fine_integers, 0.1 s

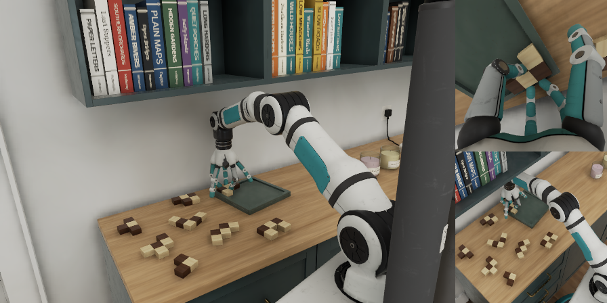R 728 -200 36, -2 0 -100, 100 -4 -2, 33, tips 0 -26 146, 89 -29 145, 14 19 147, -14 19 146, -96 -31 142. Base. Camera -170 560 564, 72 -62 -32, -66 -75 -4
72826,-20003,3611,-22546,-21640,223,3261,0,-2617,14640,8888,-2888,14520,1387,1867,14650,-1427,1865,14593,-9562,-3094,14239,0,0,0

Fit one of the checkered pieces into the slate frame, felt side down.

72752,-19892,4834,-22550,-21637,220,4784,0,-3432,14646,9938,-3238,13920,1943,2622,14649,-1932,2623,14698,-10312,-3344,13689,6,-5,-3
